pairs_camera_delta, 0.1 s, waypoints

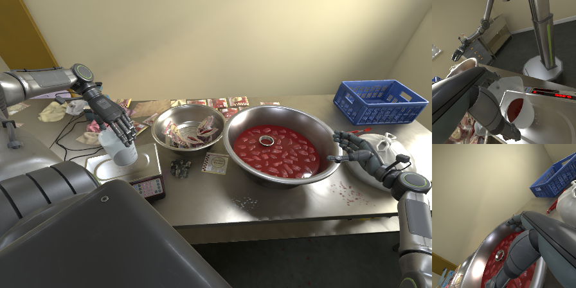R 445 4 758, -83 -21 51, 52 -59 61, 114, tips 18 -22 142, 25 133 143, 5 134 144, -15 135 140, -34 132 117. L -406 -27 806, -1 76 65, -87 -33 37, 114, tips 18 10 147, 25 -132 145, 6 -122 149, -15 -121 145, -33 -120 124. Camera 830, 0 -72 -69

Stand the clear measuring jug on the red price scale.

R: position x=+1 y=+0 z=+0 rotation rx=-0.4 ry=+0.5 rz=+0.0 thumb thumb_x=+0 thumb_y=+0 thumb_z=+0 index index_x=+0 index_y=+0 index_z=+0 middle middle_x=+0 middle_y=+0 middle_z=+0 ring ring_x=+0 ring_y=+0 ring_z=+0 little little_x=+0 little_y=-1 little_z=+0 | L: position x=-37 y=+26 z=+22 rotation rx=-0.3 ry=-0.3 rz=+0.6 grip=-10 thumb thumb_x=-1 thumb_y=-16 thumb_z=+2 index index_x=-2 index_y=+29 index_z=+8 middle middle_x=+1 middle_y=+7 middle_z=+0 ring ring_x=+0 ring_y=+1 ring_z=+0 little little_x=+0 little_y=-1 little_z=+0
